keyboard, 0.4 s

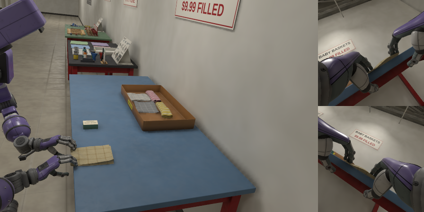R -307 707 920, 69 51 51, 41 -86 31, 49, tips 15 16 124, 20 80 126, 4 79 126, -13 78 122. L -344 707 1032, 86 52 3, -52 86 -2, 49, tips 15 -16 124, 21 -79 125, 4 -79 125, -13 -78 121. Base. Camera 694, 5 37 93, 99 -12 0

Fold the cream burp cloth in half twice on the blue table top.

R> a2 r1 s1 x3 index 0 1 0 L> a2 s1 x3 index 0 -2 0 middle 0 1 -1
